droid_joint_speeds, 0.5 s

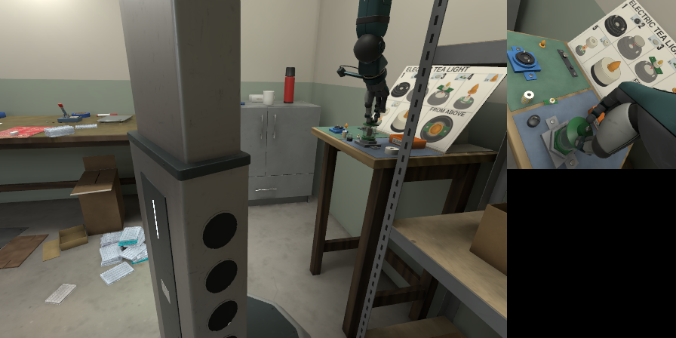R joints 2 78 99 -34 0, 567 1 891, 0 0 -100, 100 -3 0, 14, tips 15 27 124, 16 68 125, 6 43 74. Torso joints 936. Base. Camera -270 -431 1034, 58 73 -36, 79 -61 2

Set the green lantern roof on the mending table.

[0.00, 0.00, 0.00, 0.00, 0.00, 0.90, 0.000, -0.002, 0.000, 0.000, -0.012, 0.001, 0.000, 0.000, 0.000, 0.000, 0.000, 0.000, 0.000]
